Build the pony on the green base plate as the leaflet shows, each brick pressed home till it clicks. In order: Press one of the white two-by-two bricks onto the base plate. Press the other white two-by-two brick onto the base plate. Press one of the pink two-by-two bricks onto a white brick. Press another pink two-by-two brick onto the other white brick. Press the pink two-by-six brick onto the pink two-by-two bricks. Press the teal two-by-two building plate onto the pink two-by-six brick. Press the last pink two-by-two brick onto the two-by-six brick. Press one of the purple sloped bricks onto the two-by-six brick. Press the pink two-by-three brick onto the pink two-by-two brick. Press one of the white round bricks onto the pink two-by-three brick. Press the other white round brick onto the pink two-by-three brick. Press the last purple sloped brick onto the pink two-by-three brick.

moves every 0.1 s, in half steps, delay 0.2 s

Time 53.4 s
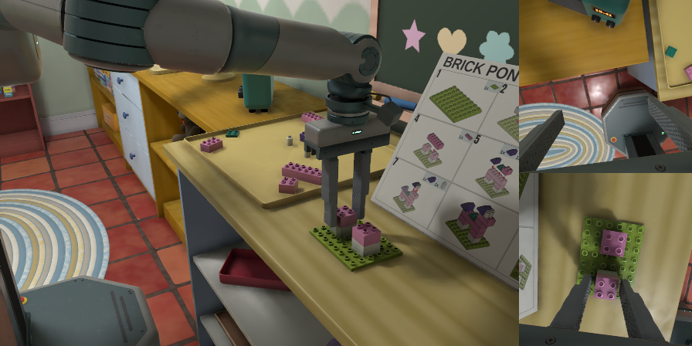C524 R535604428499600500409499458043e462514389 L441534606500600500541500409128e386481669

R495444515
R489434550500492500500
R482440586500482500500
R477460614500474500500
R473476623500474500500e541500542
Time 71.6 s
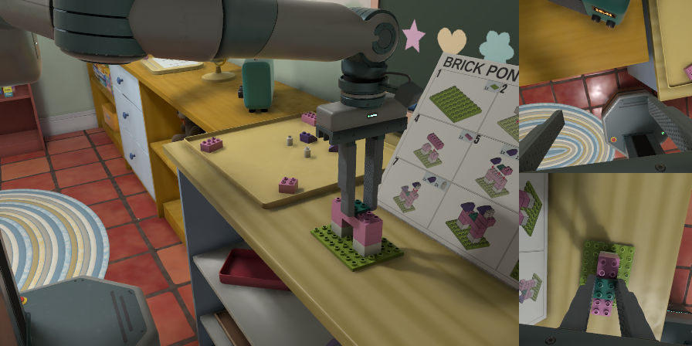C524 R539595420501600500409501459044e461512387 L441534606500600500541500409128e386481669

R496490500500500500500
R493468506
R491446516500502500500
R476444546500514500500
R460460581500526500500
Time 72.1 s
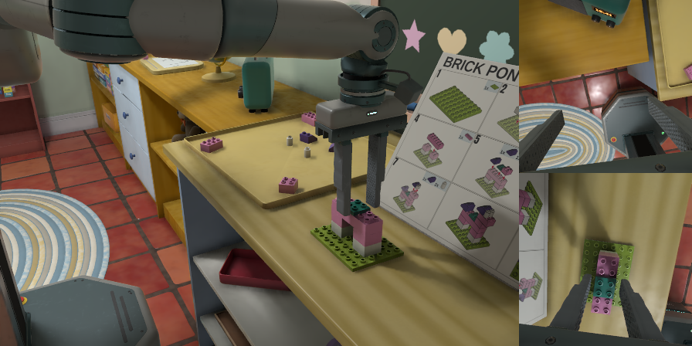C524 R539592420501600500409501459044e460512387 L441534606500600500541500409128e386481669

R448484604500536500500e511494509
R443504611499540502500e519498517
R443516611501540503500
R443524611502540501500
R445528611502540501500
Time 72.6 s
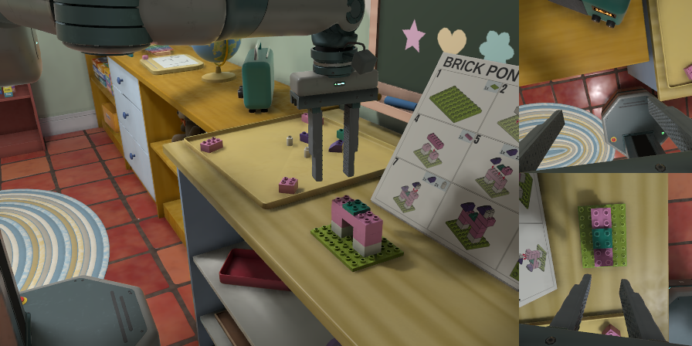C524 R528588441500600500401500484044e462510388 L441534606500600500541500409128e386481669

R443530611500540500500
R448532606500540500500
R450536596500540500500
R461538575502540501500
R473534552502538501500e521514527
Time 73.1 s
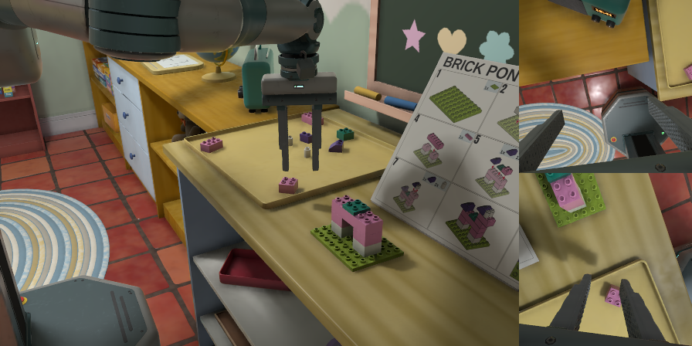C524 R518594463500600499401501511044e467513394 L441534606500600500541500409128e386481669

R484522526502526501500e513508516
R493510512e509498510
Re503502503
hold
hold
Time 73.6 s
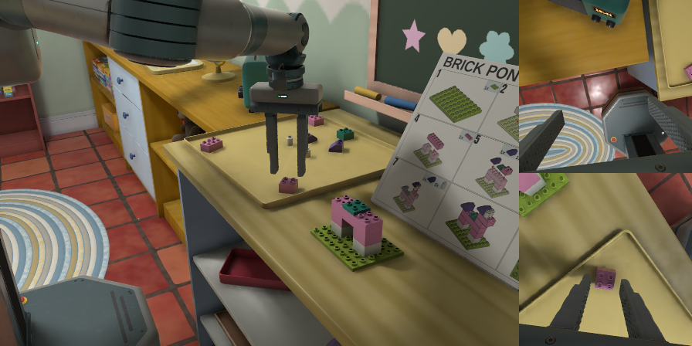C524 R514600471500600500405500531044e472516399 L441534606500600500541500409128e386481669

hold
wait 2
R497516501
R497534501
R497540501
R498532499
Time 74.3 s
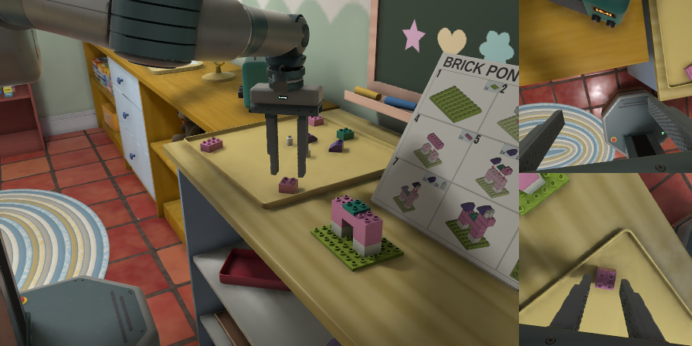C524 R514602472500600500405500531044e472516399 L440534606500600500541500409128e386481669

R498516499
R497506501
R497500501
R497498501500500500460
R498498499500502500460
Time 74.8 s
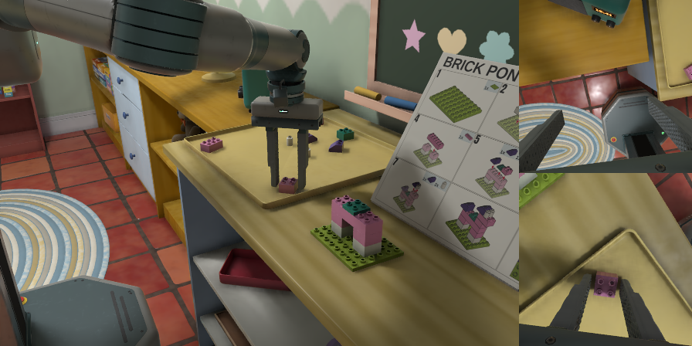C524 R514607472500600500405500531044e472519400 L441534606500600500541500409128e386481669

R497498501500502500461
hold
R497498501
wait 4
R498498499
hold
hold
R500472496
R505444485500496500500
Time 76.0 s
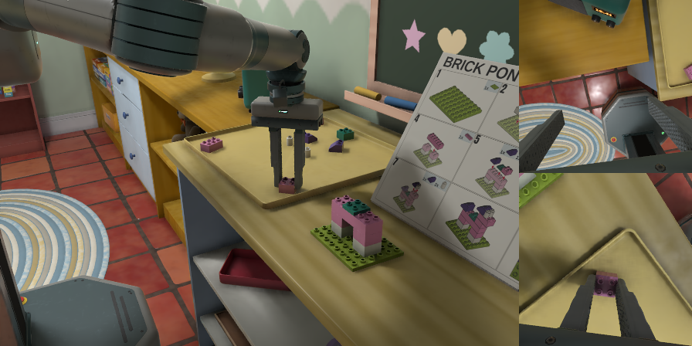C524 R514607472500600500405500532030e472519400 L441534606500600500541500409128e386481669

R519422456501486498500
R534420427500472500500
R546432400500464500500
R550446389500460500500
R555458382498460499500e470478468
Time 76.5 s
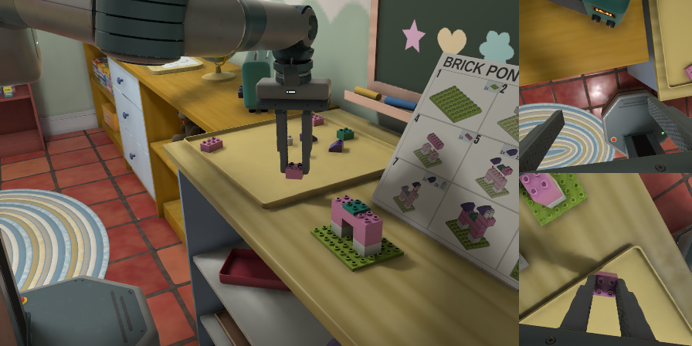C524 R519594460500600500402500519030e467513394 L440534606500600500541500409128e386481669

R556464381498460499500e474478474
R556466381498460499500
R556470381498460499500
R556478381498460499500
R553488383498460499500
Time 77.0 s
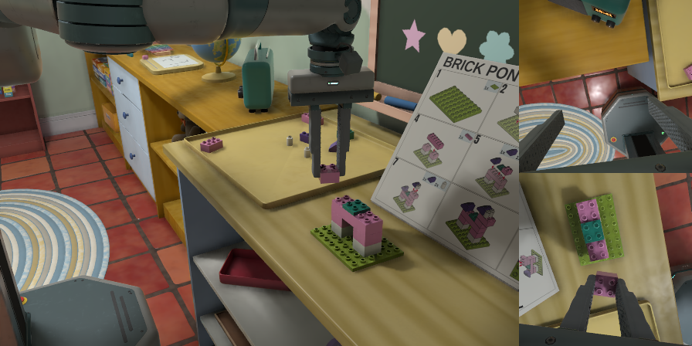C524 R532586434499600501401500488030e461509387 L441534606500600500541500409128e386481669

R544508404499460497500
R531528428499462497500
R517534461499472497500
R506528485
R501516498498496499500
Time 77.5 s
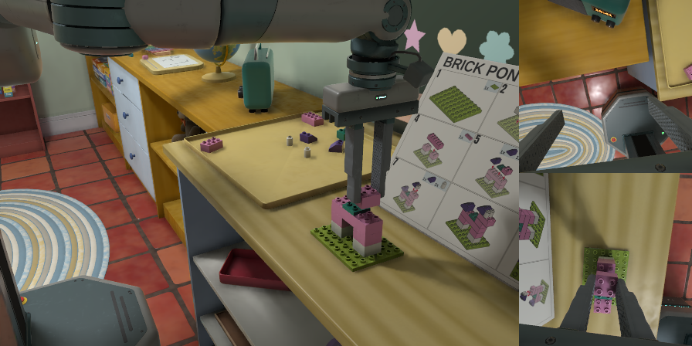C524 R541589414500600501408500460030e461510387 L441534606500600500541500409128e386481669

R497506501
hold
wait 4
R497496503
hold
hold
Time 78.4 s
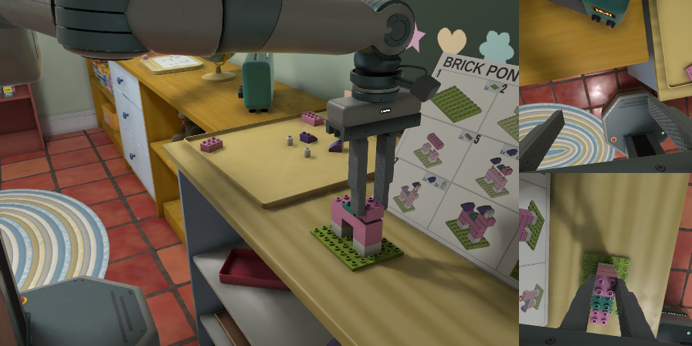C524 R541591414500600500409500459030e461511387 L441534606500600500541500409128e386481669

hold
R500504500500498500500
R500514500
R500520500
R497522501499500497500
hold
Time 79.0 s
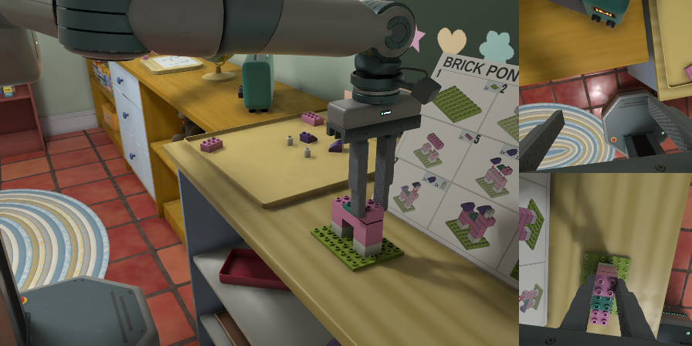C524 R542592414500600500409500458030e461512388 L440534606500600500541500409128e386481669

hold
hold
R498510499
R498504499500500500513
R498502499
hold
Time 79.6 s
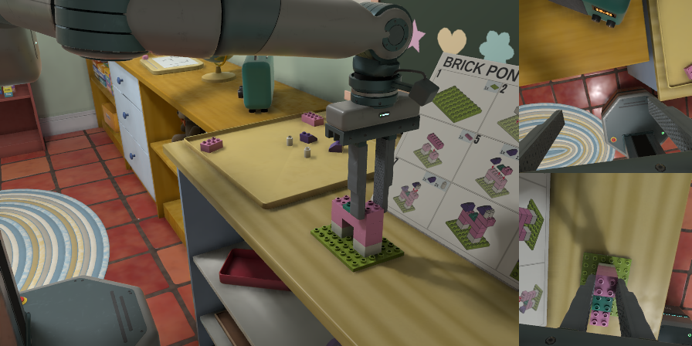C524 R542593414500600500409500458033e461512388 L440534606500600500541500409128e386481669

hold
R495488502
R497468507
R498446519
R502438555500492500500
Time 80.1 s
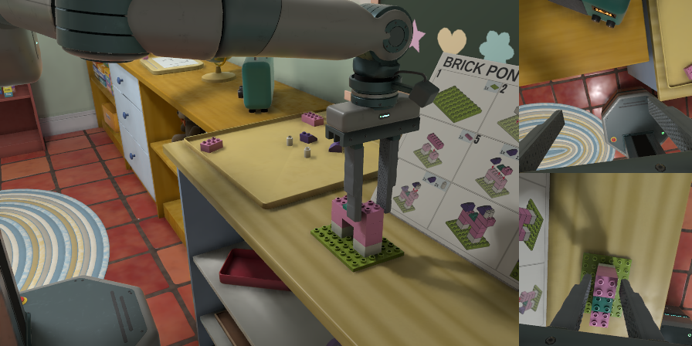C524 R541593414500600500409500458043e461512387 L440534606500600500541500409128e386481669

R501446592500482500500
R503468623500474500500e544492543
R503488634500472500500
R503502639500472500500
R503508639500472500500
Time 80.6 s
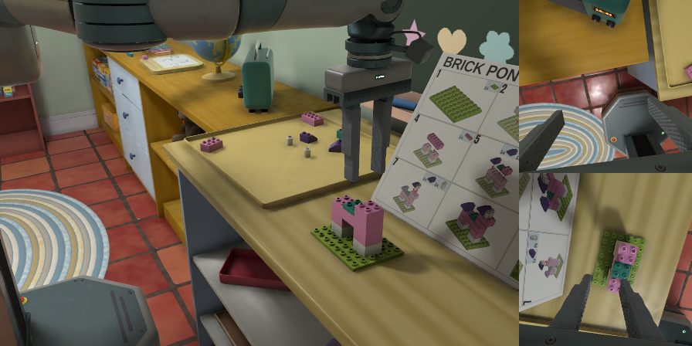C524 R543583434501600500415501447043e467509393 L441534606500600500541500409128e386481669

R504512637500474500500
R503512639500474500500
R503512639500474500500
R503512639500472500500
R504512637502472501500e551508594
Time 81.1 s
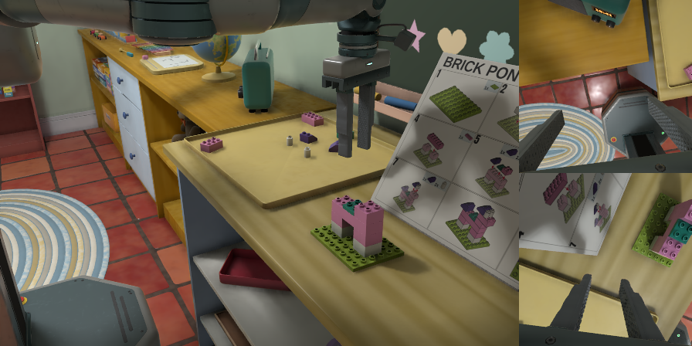C524 R544585464500600499428500430043e479512409 L441534606500600500541500409128e386481669

R504512637502472501500e548506599
R504510637500474500500
R502512636501472498500
R502516636501472498500
R504522632501472498500
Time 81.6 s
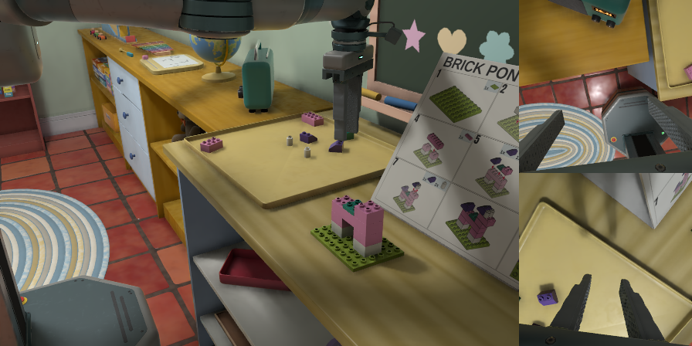C524 R545589495500600499445499417043e490513431 L441534606500600500541500409128e386481669

R503530623500474500500
R503538608500474500500
R501544577501474498500
R500542546501474498500
R498528519501482498500
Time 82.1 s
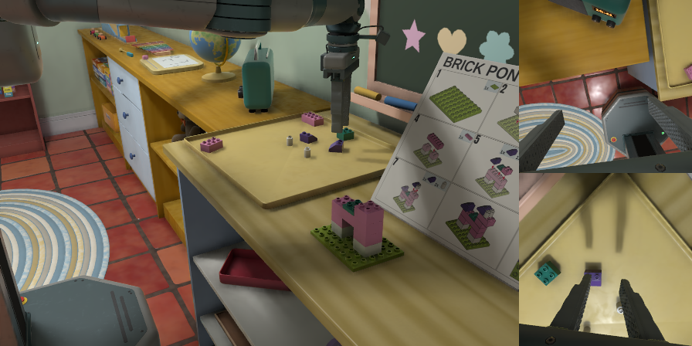C524 R546596521500600499463499407043e495518454 L441534606500600500541500409128e386481669

hold
R498502499
hold
hold
hold
hold
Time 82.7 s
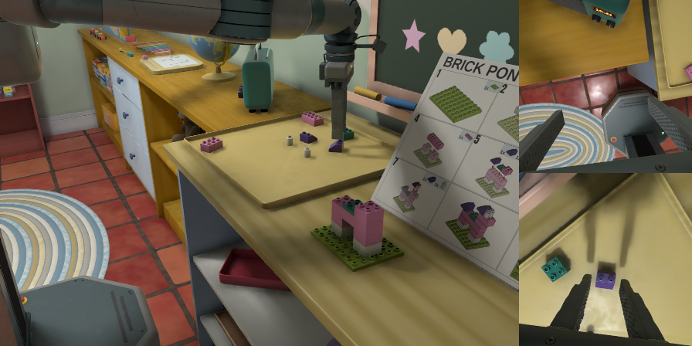C524 R546600523500600500471500404043e495520456 L440534606500600500541500409128e386481669

hold
R497498497
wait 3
R498518499
R500536500
R498542499
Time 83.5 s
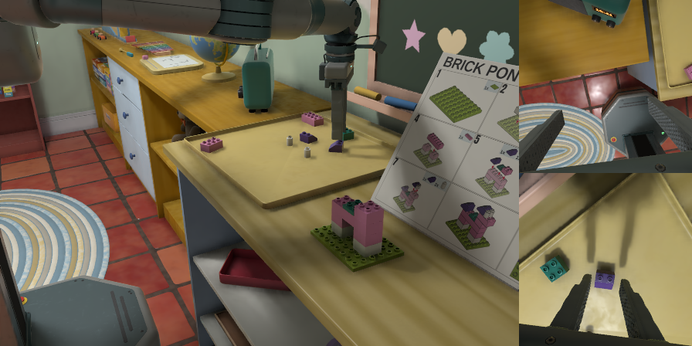C524 R546600523500600500471500404043e494520456 L440534606500600500541500409128e386481669

R500532500
R498516499
hold
hold
R498498499500500500460
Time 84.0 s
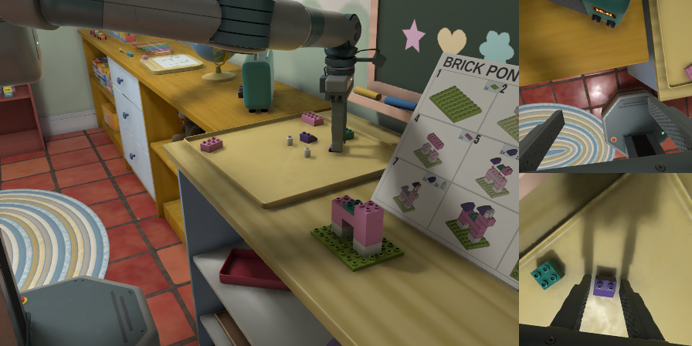C524 R546608523500600500471500404043e494524457 L441534606500600500541500409128e386481669

R498498499500500500460
R498498499500500500469
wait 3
R496474489
R494450473
R490438437502512501500
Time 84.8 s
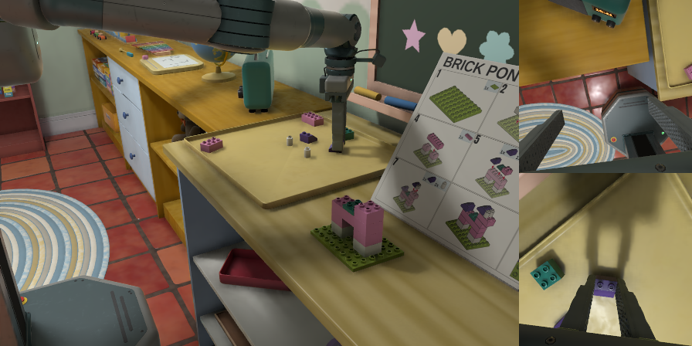C524 R546607523500600499471499404030e494524457 L441534606500600500541500409128e386481669

R484444401502522501500
R482458376502532501500
R479466367499534502500
R479472367499534502500
R479474367499534502500e462482396
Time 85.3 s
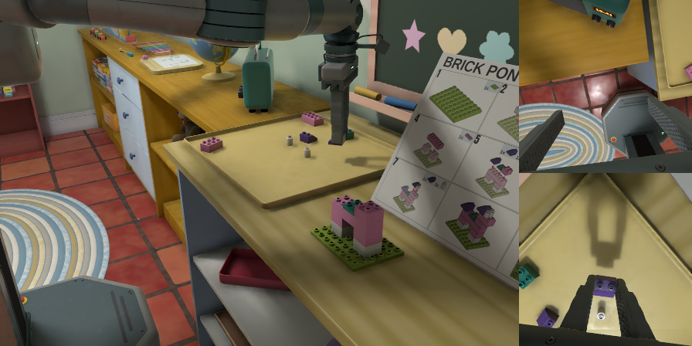C524 R544596502501600500456501410030e491518435 L440534606500600500541500409128e385481669

R479476367500534500500e456480396
R479476367500534500500e454478404
R479478367500534500500e450484409
R479478367499534502500
R478478366499534502500
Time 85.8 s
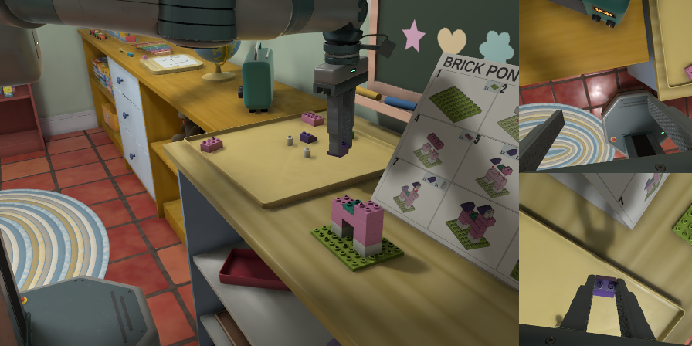C524 R540591472501600501434501425030e480513411 L441534606500600500541500409128e386481669

R479478367499534502500
R479480367498532499500
R480486369498532499500
R481498387498534499500
R484510410500532500500
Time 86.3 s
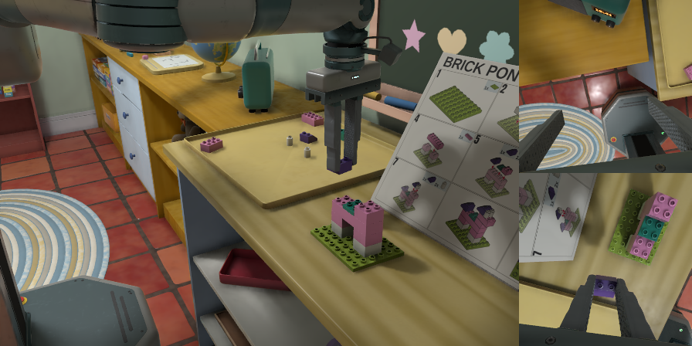C524 R536587445500600500418500443030e469511396 L441534606500600500541500409128e386481669

R490518448500522500500
R494520478
R497514497
hold
hold
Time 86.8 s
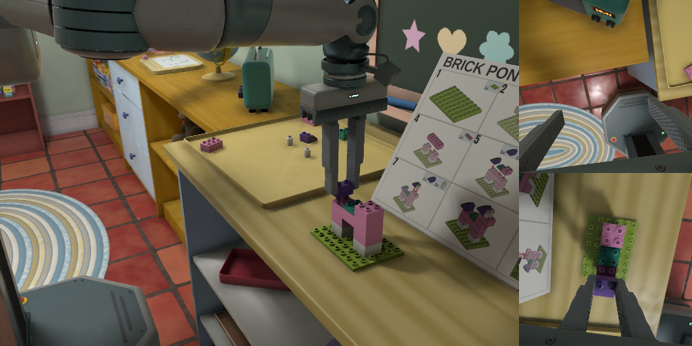C524 R534591430500600500409500458030e461511387 L441534606500600500541500409128e386481669

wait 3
R498496504
hold
R498496504
hold
hold
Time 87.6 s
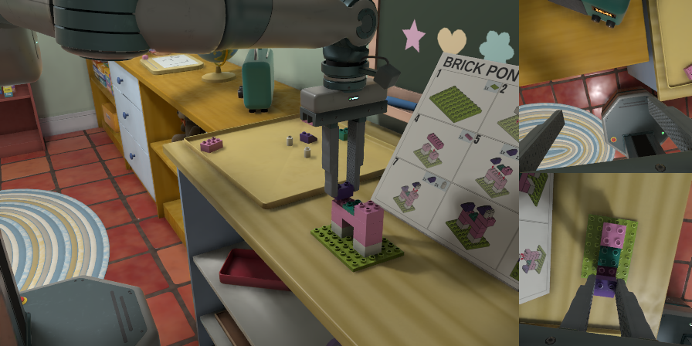C524 R534591430500600500409500458030e461511387 L441534606500600500541500409128e386481669

R497506501500504500500
R497516501500506500500
R497520501
R497516501500500500500
hold
R498514499500498500500
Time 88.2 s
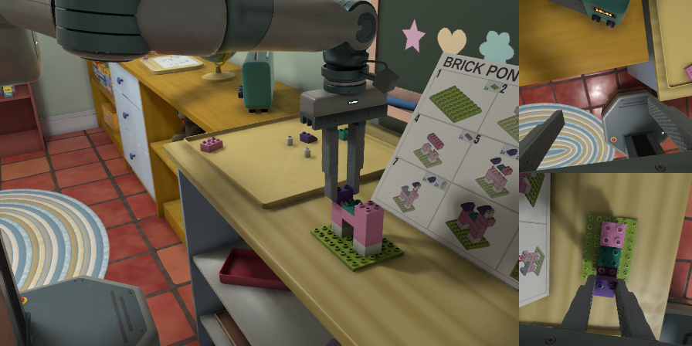C524 R534593431500600500408500460030e461512388 L440534606500600500541500409128e386481669

hold
hold
R498508499
R498504499500498500513
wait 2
R497496501
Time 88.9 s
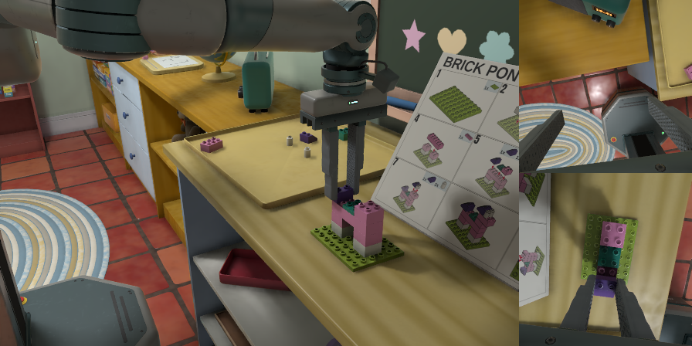C524 R534593431500600500409500459032e461512388 L440534606500600500541500409128e386481669

R495488502
R493466506
R489444515500502500500
R471440546500512500500
R450450581500522500500
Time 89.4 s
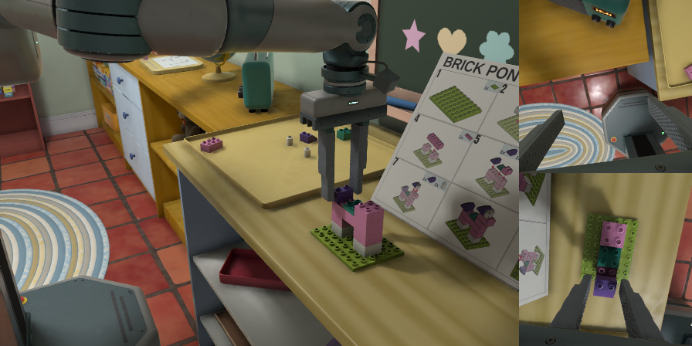C524 R534591431500600500409500459043e461511387 L441534606500600500541500409128e386481669

R433472604500530500500e516492513
R428490615500532500500e522496520
R427504617500532500500e529502528
R427512617502532501500e536508537
R427514617502534501500e539510541
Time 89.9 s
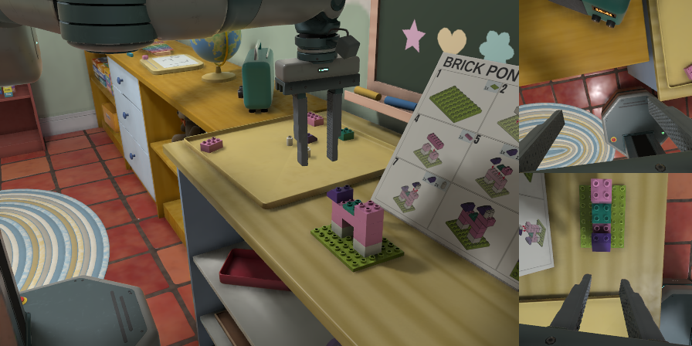C524 R522583450501600499403500476043e463509390 L440534606500600500541500409128e386481669

R427514617502534501500
R426514616502534501500
R426514616502532501500
R426516616502532501500
R428516615502532501500e556518583
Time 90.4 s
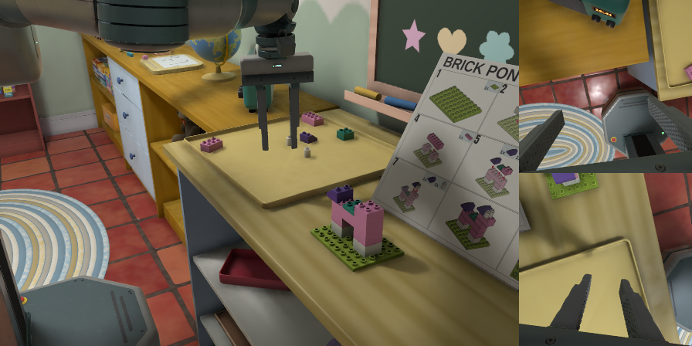C524 R506587476501600499400501501043e473512400 L441534606500600500541500409128e386481669

R428516615502534501500e555520589
R428514617502534501500e555522600
R428514617500534500500e553524604
R428516615500532500500e549528613
R426518614502532501500e543526621
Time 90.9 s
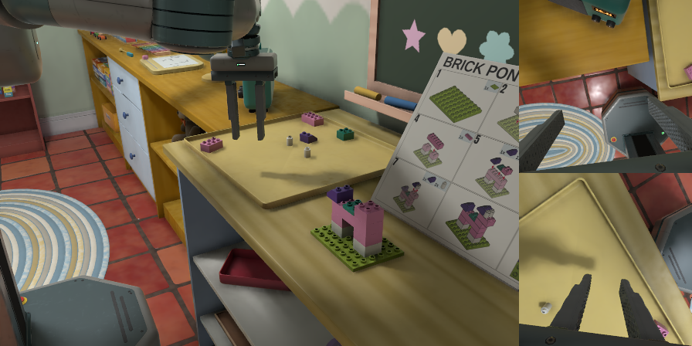C524 R491591502500600500404500527043e485517420 L441534606500600500541500409128e386481669

R429518613502532501500e536532623
R434520607502534501500e528532621
R439524596500534500500
R453530573500534500500
R467530551502530501500
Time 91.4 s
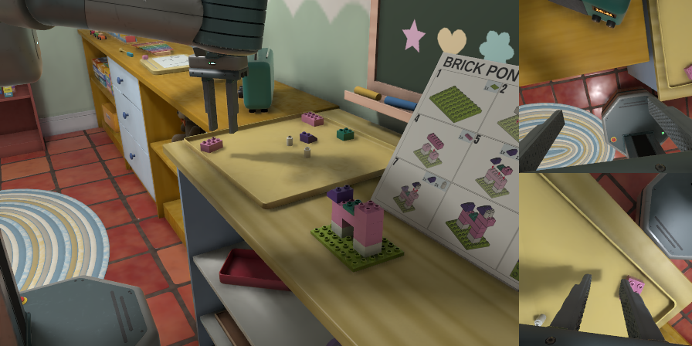C524 R476595527500600500413500550043e493523446 L440534606500600500541500409128e386481669

R482520527502522501500
R492510509
hold
hold
hold
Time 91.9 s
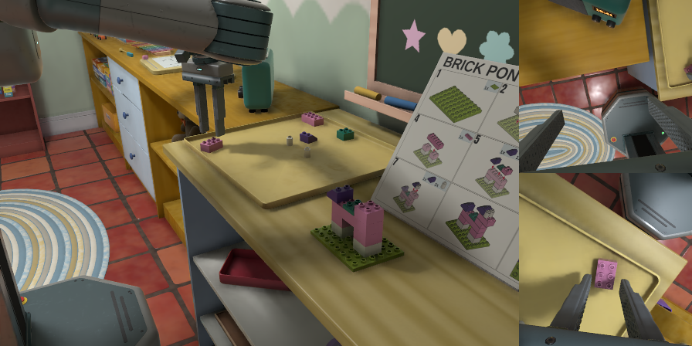C524 R470600536500600500423500564043e493528454 L440534606500600500541500409128e386481669

R498498499
hold
R499498497
hold
hold
R499500497
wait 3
R498518499
R498534499
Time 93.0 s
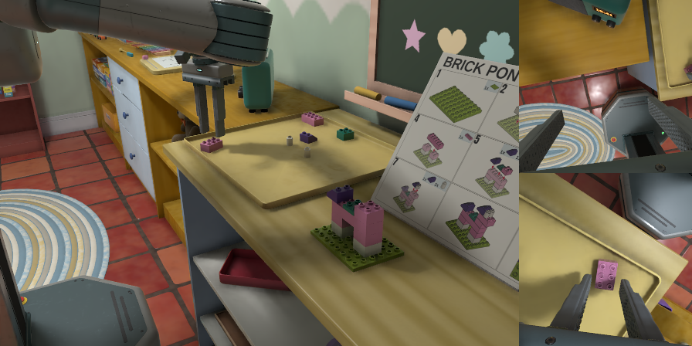C524 R470600535500600500423500564043e493528454 L440534606500600500541500409128e386481669

R498540499
R498530499
R498518499
hold
hold
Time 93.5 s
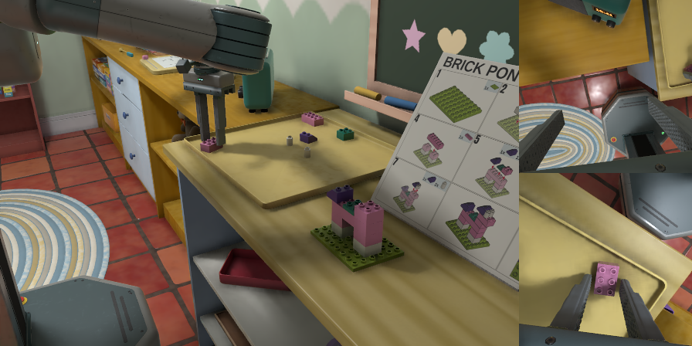C524 R470607535500600500423500564043e492532454 L441534606500600500541500409128e386481669

R498498499501500498460
R498498499501500498460
R498498499500500500469
hold
hold
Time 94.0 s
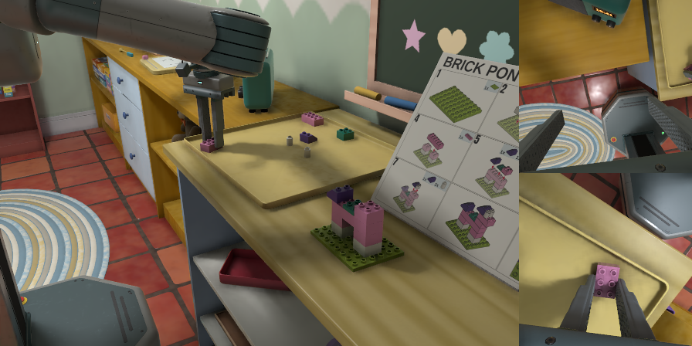C524 R470608535500600500423500564030e492533454 L440534606500600500541500409128e386481669

hold
R505472489
R513450475
R531438444500490500500
R546446413500480500500
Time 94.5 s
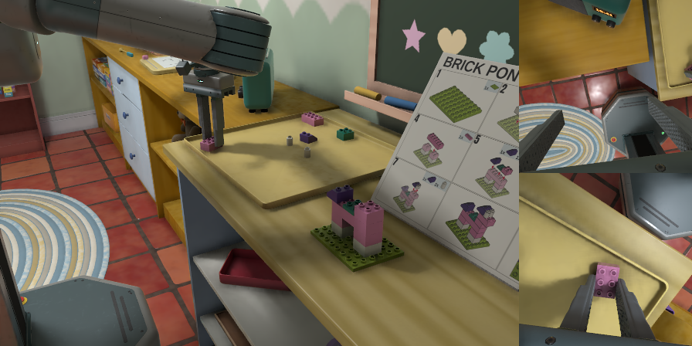C524 R471604534500600500423500564030e492530452 L440534606500600500541500409128e386481669

R560456391500472500500e480450380
R566466383500470500500e471454376
R567472381500470500500e463456379
R567476381498470499500
R567476381498470499500
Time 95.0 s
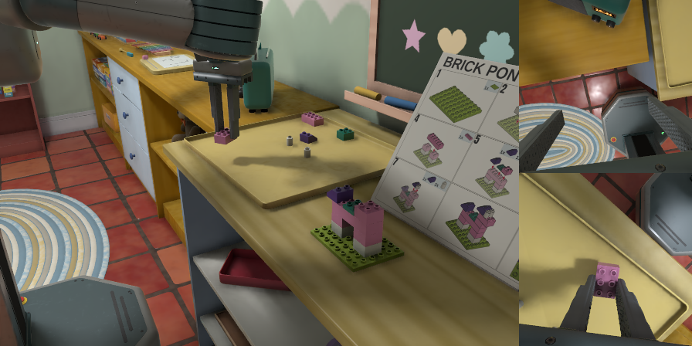C524 R484595512500600501412500548030e487520427 L440534606500600500541500409128e386481669

R569476382498470499500
R568474383500470500500
R566476383500470500500
R566476383498470499500
R567476381498470499500
